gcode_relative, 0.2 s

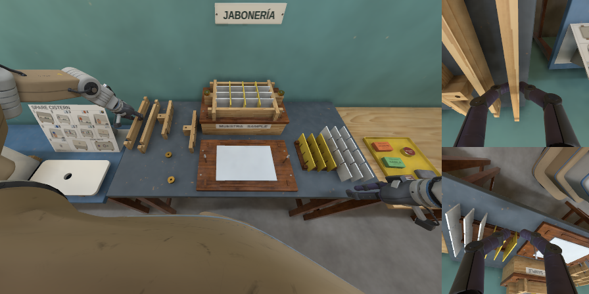R 330 -362 132, 28 19 -94, -58 82 0, 16, tips 0 -16 146, 0 16 147. L 484 571 51, 38 10 -92, -25 97 1, 9, tips 0 12 146, 0 -14 146. Base. Head 15 57. Camera 84 19 605, 52 14 -84, 26 -97 0

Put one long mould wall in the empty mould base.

T1 G91 G1 X0.0 Y0.0 Z0.0 A0.0 B0.0 C0.0 S15.5
T2 G91 G1 X0.4 Y0.2 Z17.1 A0.0 B0.0 C0.0 S0.0
T2 M100 (thumb) 0.0 -1.0 -0.1
T2 M100 (index) 0.0 1.6 -0.9
